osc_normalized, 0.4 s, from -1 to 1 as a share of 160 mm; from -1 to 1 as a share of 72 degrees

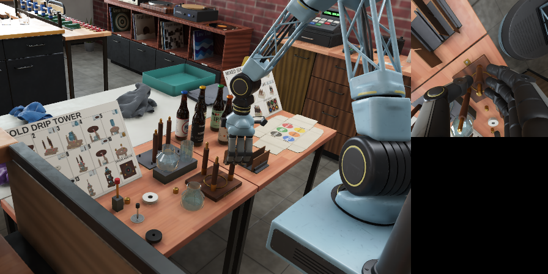R 553 -134 124, 0 0 -100, -81 59 0, 27, tips 0 -26 175, 30 23 178, 0 24 178, -30 23 178. Base. Camera -95 791 772, 58 -67 -46, -72 -69 10

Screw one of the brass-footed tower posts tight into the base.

[0.002, -0.002, -0.003, -0.002, 0.001, 0.335, 0.82, 0.000, 0.032, 0.003, 0.000, -0.030, 0.000, 0.000, -0.037, 0.000, 0.000, -0.026, 0.000, 0.000, 0.000, 0.000]
